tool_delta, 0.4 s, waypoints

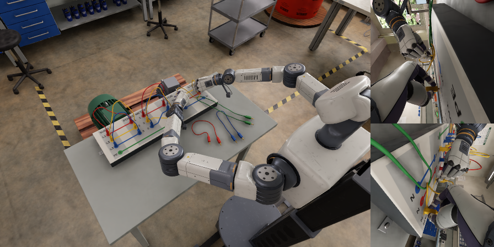R 88 980 985, -48 64 60, -80 -5 -60, 0, tips 10 39 123, 15 60 126, 7 45 62, -10 43 56, -22 42 51. L -21 983 898, -41 51 75, -79 22 -57, 0, tips 4 -40 121, 16 -59 126, 7 -45 62, -10 -43 56, -22 -42 51. Base. Camera 1043, 2 81 59, 100 -2 0

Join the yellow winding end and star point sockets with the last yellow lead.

R499499498501502499500t507516494i504477491m500500500r500500500l500500500 L498500499498502501500t511486496i503520492m500500500r500500500l501501501 B500500500
